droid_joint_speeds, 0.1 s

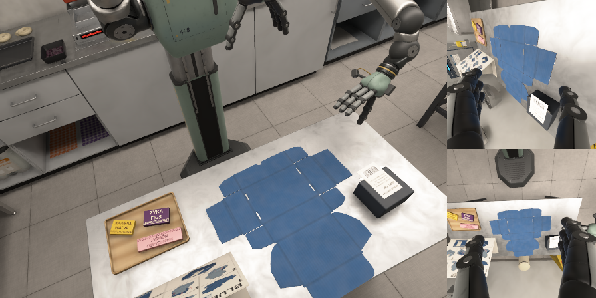R joints 150 1 -107 93 -70 59 93, 406 62 499, 0 0 -100, 0 100 0, 126, tips 0 -75 145, 23 74 147, 0 74 147, -23 74 147. L joints 84 71 -96 85 -52 40 25, 559 336 192, 15 -72 -67, 4 68 -73, 126, tips 0 76 145, 23 -74 147, 0 -74 147, -23 -74 147. Torso joints 834. Base. Camera 962 -247 867, -58 18 -80, 43 90 -11

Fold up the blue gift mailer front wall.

[-0.09, 0.03, 0.05, 0.10, 0.04, -0.12, 0.11, 0.00, 0.000, 0.000, 0.000, 0.000, 0.000, 0.000, 0.000, 0.000, 0.000, 0.000, 0.000, 0.000, -0.02, -0.11, -0.09, -0.06, 0.12, -0.07, 0.34, 0.00, 0.000, 0.000, 0.000, 0.000, 0.000, 0.000, 0.000, 0.000, 0.000, 0.000, 0.000, 0.000, 0.042, 0.000, 0.000, 0.00]
